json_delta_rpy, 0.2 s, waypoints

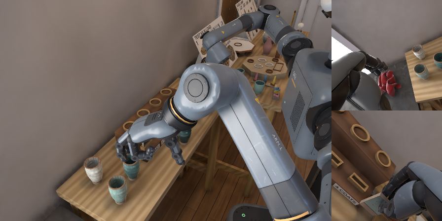R 467 -259 122, -5 -17 -99, 96 -27 0, 3, tips 17 37 124, 24 57 125, 6 56 125, -13 41 58. L 497 348 323, 0 0 -100, -100 0 0, 96, tips 17 13 122, 29 -106 123, 6 -107 125, -13 -40 67. Camera 386 708 723, 17 -78 -60, -98 -20 -2

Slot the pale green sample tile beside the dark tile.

{"right": {"position": {"x": 28.7, "y": 41.9, "z": 5.0}, "rotation": {"roll": 0.0, "pitch": -0.2, "yaw": 0.1}, "grip": 0.00, "thumb": {"thumb_x": 2.0, "thumb_y": 17.2, "thumb_z": -6.4}, "index": {"index_x": -1.0, "index_y": -9.3, "index_z": -3.4}, "middle": {"middle_x": 0.0, "middle_y": -7.2, "middle_z": -3.3}, "ring": {"ring_x": 0.1, "ring_y": 0.0, "ring_z": 0.0}}, "left": {"position": {"x": -0.2, "y": 0.5, "z": -0.2}, "rotation": {"roll": -0.1, "pitch": 0.0, "yaw": 0.0}, "thumb": {"thumb_x": 0.0, "thumb_y": -0.3, "thumb_z": 0.1}, "ring": {"ring_x": 0.2, "ring_y": 0.0, "ring_z": -0.1}}}
